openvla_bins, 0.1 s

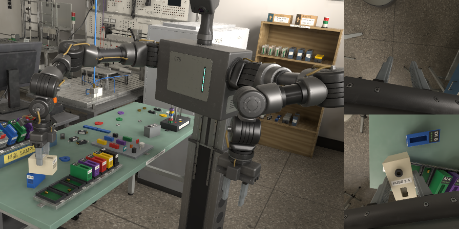R -485 167 1301, -10 95 31, 6 -31 95, 48. L 174 239 990, -9 95 31, 82 25 -51, 39. Base. Camera 761, 9 -95 -31

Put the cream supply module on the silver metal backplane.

135 141 125 126 148 135 90 128 128 128 128 128 128 90 128 128 128
